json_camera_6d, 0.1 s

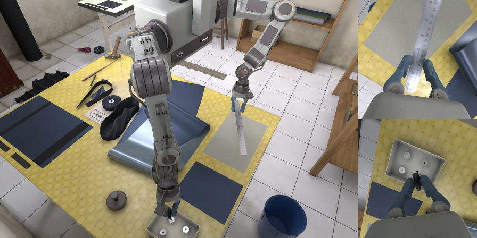R -31 301 742, 2 90 44, -100 4 -4, 11. L 276 -48 1068, -3 89 45, -100 -7 5, 24. Base. Camera 846, 0 -69 -72
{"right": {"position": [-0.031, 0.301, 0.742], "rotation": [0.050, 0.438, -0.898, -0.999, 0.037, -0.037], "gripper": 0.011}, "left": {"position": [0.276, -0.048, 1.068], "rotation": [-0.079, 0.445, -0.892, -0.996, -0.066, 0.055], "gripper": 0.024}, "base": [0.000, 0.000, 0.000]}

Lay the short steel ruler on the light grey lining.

{"right": {"position": [-0.032, 0.301, 0.743], "rotation": [0.050, 0.438, -0.898, -0.999, 0.037, -0.037], "gripper": 0.000}, "left": {"position": [0.275, -0.049, 1.069], "rotation": [-0.079, 0.445, -0.892, -0.996, -0.067, 0.055], "gripper": 0.000}, "base": [0.008, 0.001, 0.000]}
